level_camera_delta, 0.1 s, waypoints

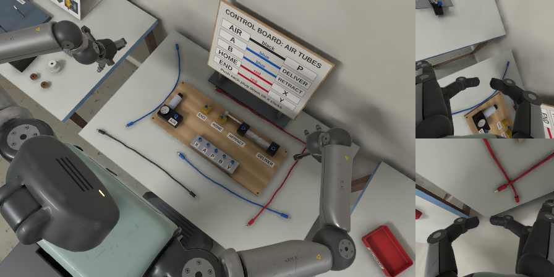R 420 1058 271, 41 91 9, -31 4 95, 17, tips 0 -19 129, 23 101 130, 0 16 131, -23 101 130. L -358 940 645, 7 82 57, 84 -36 40, 17, tips 0 18 129, 23 -97 134, 0 -16 131, -23 -97 134. Base. Camera 1182, -1 95 30, 100 1 0

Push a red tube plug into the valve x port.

R495520531510544501499t500500500i500501499m500500501r500501499 L500500500t500500500i500498498m500500500r500498498 B499500500
